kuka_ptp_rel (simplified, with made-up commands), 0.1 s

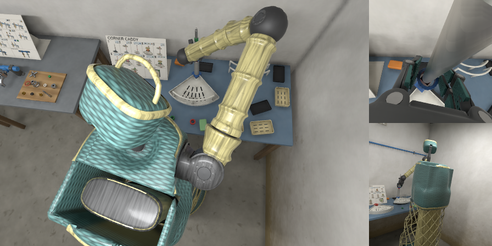R joints 117 10 44 113 51 60 -53, 765 33 271, 70 -8 -71, -11 -99 0, 51. Torso joints 735. Base. Camera -36 -225 1297, 31 17 -94, 32 -94 -6

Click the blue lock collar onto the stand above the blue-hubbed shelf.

PTP_REL {A1 -0.39, A2 -0.15, A3 -0.15, A4 -0.18, A5 -0.34, A6 0.01, A7 0.26}
GRIP(41.0)
